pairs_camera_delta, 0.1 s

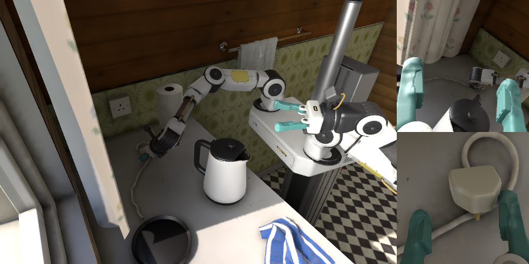R -211 88 1074, -54 34 77, 52 -59 62, 65. L 197 -41 622, -98 -6 19, 18 -67 72, 72. Camera 747, 0 -80 -60

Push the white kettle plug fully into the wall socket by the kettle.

R: position x=-4 y=-5 z=+7 rotation rx=-3.4 ry=+6.6 rz=+1.1 | L: position x=+0 y=+0 z=+0 rotation rx=-0.1 ry=+0.0 rz=+0.0
